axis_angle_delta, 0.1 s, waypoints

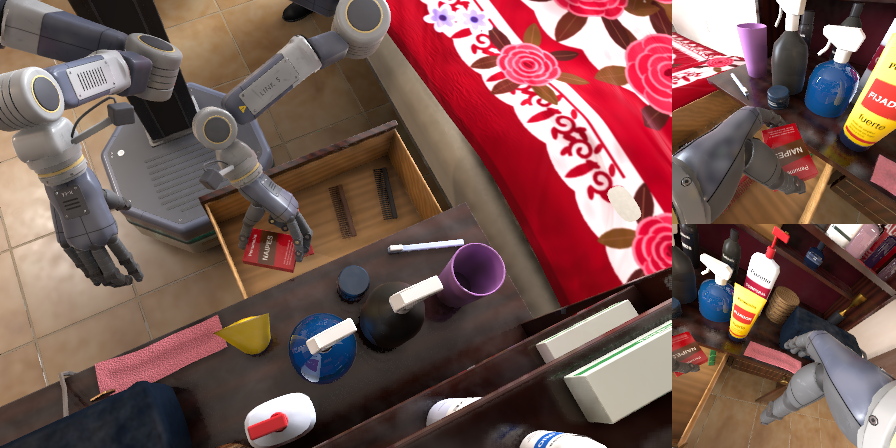R 519 -99 351, 8 13 -99, 98 -18 6, 96, tips 15 -12 123, 21 106 124, 4 106 125, -13 107 122, -28 104 102. L 569 96 193, 51 -35 -79, -58 -82 -1, 89, tips 15 5 124, 23 -99 125, 6 -99 126, -10 -42 56, -22 -41 51. Camera 842 53 1079, -28 18 -94, 42 90 5

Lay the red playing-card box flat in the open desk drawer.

right position: 0.0 0.0 0.0
left position: -2.0 -0.3 -1.4; rotation: -0.01 0.00 -1.00 13.3; gripper: 7.5; thumb: 0.1 -1.8 0.1; index: 0.0 0.9 0.2; middle: -0.1 0.7 0.0; ring: 0.0 0.1 0.0; little: 0.1 0.1 0.1
